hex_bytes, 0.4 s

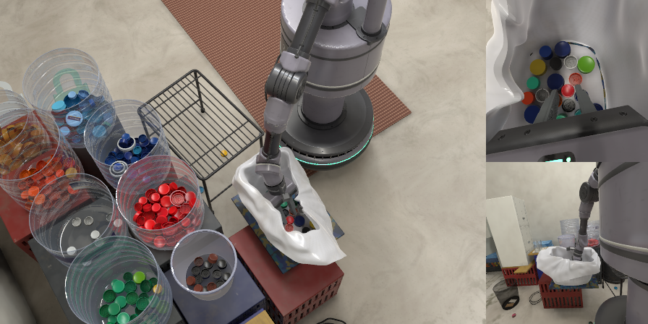R 70 1880 762, 26 91 -31, -76 0 -65, 36. Camera 2199, -4 89 46, 100 5 0

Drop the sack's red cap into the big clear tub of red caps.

8937FE879800800800AC7
